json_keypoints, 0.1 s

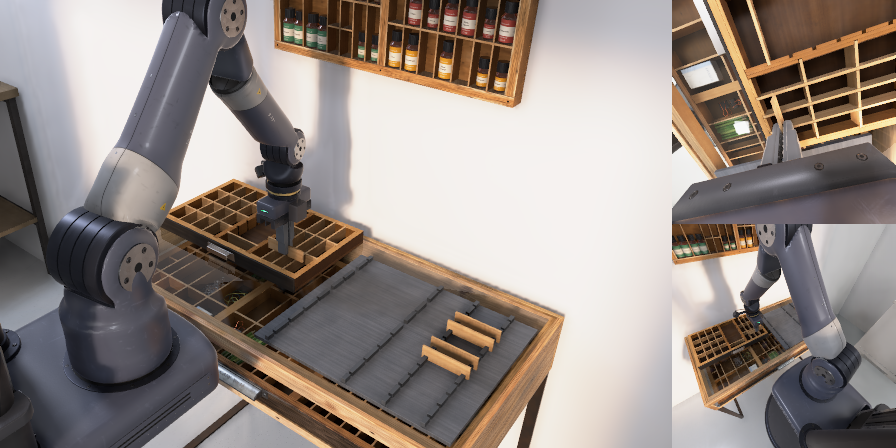R 496 61 66, 0 -1 -100, 100 -1 0, 3. Base. Camera -343 -670 780, 70 50 -51, 60 -80 3
{"arm": {"points": [496.6, 62.2, 185.8, 485.1, 61.2, 65.8, 507.9, 61.0, 65.8]}, "base": [0.0, 0.0, 0.000]}

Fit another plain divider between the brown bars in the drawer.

{"arm": {"points": [512.4, 114.7, 186.1, 502.5, 114.4, 66.1, 522.5, 114.2, 66.1]}, "base": [0.0, -0.1, 0.000]}
